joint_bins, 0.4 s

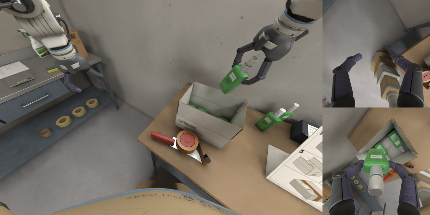R joints 145 27 -121 95 -72 30 -43, 460 -250 361, 33 3 -94, -90 -30 -33, 53, tips 0 -35 146, 0 35 146. L joints 137 34 -127 96 -76 26 -103, 441 332 280, 16 7 -98, 38 -92 0, 70, tips 0 44 146, 0 -43 146. Torso joints 556. Base. Head 4 48. Camera 97 6 563, 66 5 -75, 7 -100 0

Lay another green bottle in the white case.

128 105 113 121 131 133 62 78 128 128 128 128 128 128 128 128 128 128 128 128 128 141 128 128 128 128 128 128 128 128 128 128 128 128
